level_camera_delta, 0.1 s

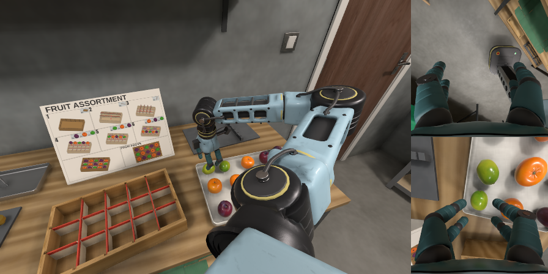R 11 471 469, 5 99 11, 48 8 -88, 43, tips 18 -30 131, 19 30 131, -19 30 131, -19 -30 131. L -417 259 -302, 0 100 0, 46 0 89, 112, tips 19 66 131, 19 -66 131, -19 -66 131, -19 66 131. Base. Head -62 38. Camera 556, 0 61 79, 100 0 0

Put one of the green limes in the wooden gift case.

R501532503500497500501i500500500m500501500r500500500 L500500500500500500500 B500500500 E501500
